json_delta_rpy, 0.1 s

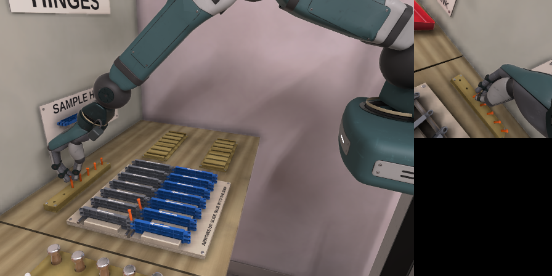R 715 250 51, 0 0 -100, 94 34 0, 0, tips 16 42 124, 24 55 125, 7 53 125. Base. Camera 215 647 414, 34 -85 -41, -92 -39 4

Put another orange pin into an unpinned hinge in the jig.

{"arm": {"position": {"x": -0.2, "y": 0.2, "z": 7.0}}}
